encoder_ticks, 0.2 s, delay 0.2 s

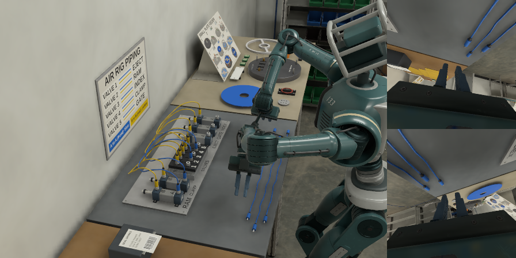R joints 111 27 -129 117 90 -99 1, 373 -249 99, 0 -68 -74, 99 -10 9, 19. L joints 104 39 -120 119 81 -107 -8, 376 287 102, -1 67 -74, -100 -5 -4, 19. Torso joints 413. Base. Camera 146 1530 1129, 26 -81 -52, -96 -29 -2
3308,2353,585,3379,3070,924,2059,19,3229,2491,680,3401,2966,828,1952,19,413,0,0,2048

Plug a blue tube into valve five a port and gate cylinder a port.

3252,2360,479,3422,2980,931,2067,19,3182,2393,581,3409,2954,843,2033,19,412,0,0,2048
